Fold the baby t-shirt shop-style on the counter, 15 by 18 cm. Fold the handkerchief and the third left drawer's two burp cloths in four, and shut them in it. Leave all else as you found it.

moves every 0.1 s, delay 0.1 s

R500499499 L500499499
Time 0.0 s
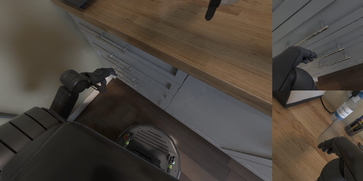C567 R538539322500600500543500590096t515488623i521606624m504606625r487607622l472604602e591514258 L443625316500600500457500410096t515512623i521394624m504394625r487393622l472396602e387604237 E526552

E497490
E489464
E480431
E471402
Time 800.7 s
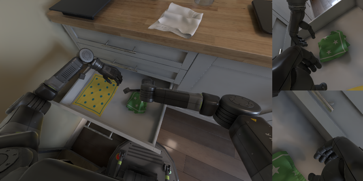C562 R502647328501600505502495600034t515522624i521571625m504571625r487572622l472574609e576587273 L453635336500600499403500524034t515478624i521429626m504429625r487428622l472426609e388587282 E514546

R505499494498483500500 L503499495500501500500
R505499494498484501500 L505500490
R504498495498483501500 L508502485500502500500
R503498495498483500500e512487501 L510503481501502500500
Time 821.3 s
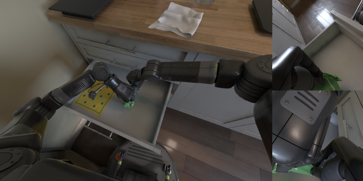C562 R485632328500600500418500557000t514536625i520550625m504551627r487547622l472549609e573558285 L475632303501600500412501547000t513464626i517450625m503449626r487453621l473451609e390593278 E514546

hold
hold
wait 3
R498498501 L497499501
R495498503 L494499503501500501500
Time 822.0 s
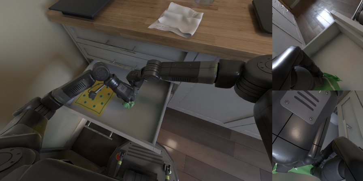C562 R485632328500600500418500557000t514536625i520550625m504551627r487547622l472549609e573558285 L475632304501600500412501547000t513464626i517450625m503449626r487453621l473451609e390592278 E514546

R490498504 L489499504
R487499506 L486499505
R484498507 L483499506
R483498508 L482499507
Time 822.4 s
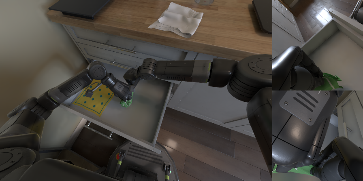C562 R480632331500600500418500557000t514536625i520550625m504551627r487547622l472549609e568559286 L470632306500600501412500547000t513464626i517450625m503449626r487453621l473451609e387590277 E514546

R482498507 L482499507
R482499507 L482499507
R482499508e481514500 L481499508
R482499508e481519498 L481499507
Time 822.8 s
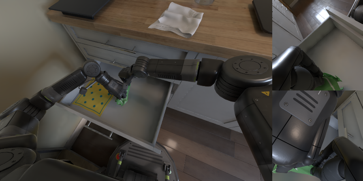C562 R472632334500600500418500557000t514536625i520550625m504551627r487547622l472549609e560561287 L462632310500600501412500547000t513464626i517450625m503449626r487453621l473451609e383587275 E514546

R481502508501501501500e479522496 L480502508
R480504509501501502500e478522496 L480504508500500501500
R483508507501500502500e480523495 L482508507501500503500
R488510505502500503500e486524493 L487510505501500503500
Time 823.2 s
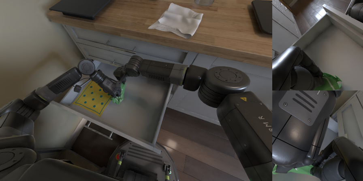C562 R464634337498600500418499557000t514536625i520550625m504551627r487547622l472549609e552570286 L454634313499600501412498547000t513464626i517450625m503449626r487453621l473451609e381585274 E514546

R496512502503500505500e497525491 L496512501502500504500
R504515498503500506500e508524491 L503514497503500506500
R511517495503500507500e516521491 L510517494503500507500
R514515494504500507500 L514516493504500508500
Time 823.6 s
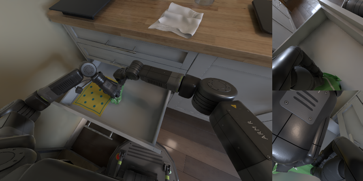C562 R464640337491600504418490557000t514536625i520550625m504551627r487547622l472549609e554579282 L454640313491600504412491547000t513464626i517450625m503449626r487453621l473451609e382587274 E514546

R516512493504500507500 L516513492504500507500
R517510492503500507500 L517510491503500507500
R519507492503500506500 L519507491503500506500
R521506491503500506500 L521506490503500506500
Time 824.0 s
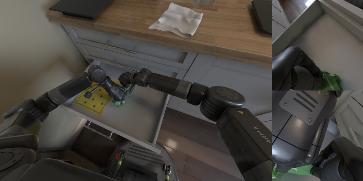C562 R470645335482598508420481556000t514536625i520550625m504551627r487547622l472549609e564585278 L460645311482598509413480546000t513464626i517451625m503449626r487453621l473451609e387591276 E514546

R521506490502500506500 L521506490502499505500
R520507490502500505500 L521506490502499505500
R519506491502500505500 L520506490503500505500
R519507491502500505500 L520507490503500505500
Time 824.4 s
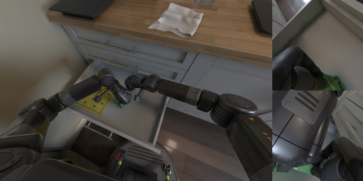C562 R477648332475596511422473556000t514536625i520550625m504551627r487547622l472549609e573589273 L467648308475596512415473545000t513464626i517451625m503449626r487453621l473451609e393596279 E514546

R519507491502500505500 L519508491502500504500
R519508491502500504500 L519508491502500504500
R518508491502499504500 L518509491502500504500
R518508492502500504500 L518509491502500504500
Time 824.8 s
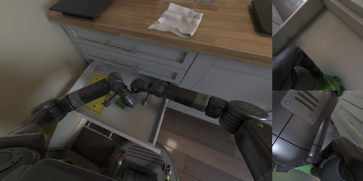C562 R484652329469594514423467555000t514536625i520550625m504551627r487547622l472549609e580592268 L474652304469594514417466544000t512464626i517451625m503449626r487453621l473451609e400600281 E514546

R518509492501500504500 L518510491501500503500
R517510492501500503500 L518510491501500503500
R517510493501500503500e512489501 L517511492502500503500
R516511492501500503500e510487504 L516512492502500503500
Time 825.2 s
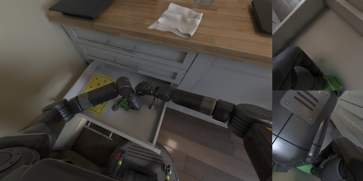C562 R491656326465592516425463554000t514536625i520550625m504551627r487547622l472549609e585591265 L481657302465592516419462544000t512464626i517451625m503449626r487453621l473451609e407604281 E514546

R516511492501500503500 L516511492501500502500
R516510492501500502500 L517511491501500502500
R516508493501500502500 L516509492
R515506493 L515507492501500501500
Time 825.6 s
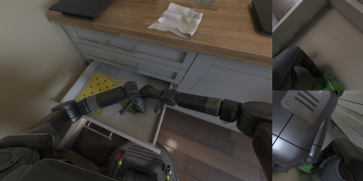C562 R497661323462591517426459554000t514536625i520550625m504551627r487547622l472549609e589587266 L487661299462591517420459543000t512464626i517451625m503449626r487453621l473451609e414607281 E514546

R512505494 L512505494
R508503495500500501500 L509503495500500501500
hold
hold
